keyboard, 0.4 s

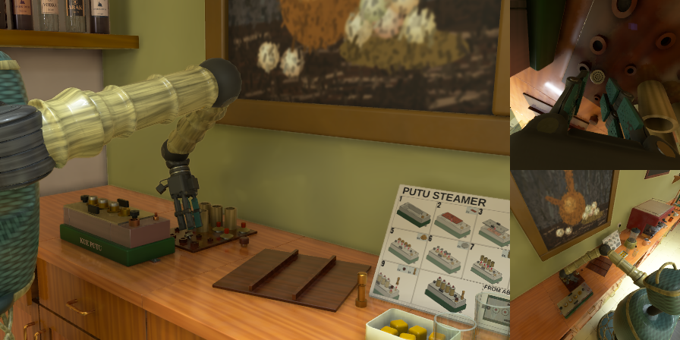R -194 478 1651, 23 90 -36, 46 23 86, 32. Base. Camera 536, 0 19 98, 100 -1 0

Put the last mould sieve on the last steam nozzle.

> d5 f15 s6 e1
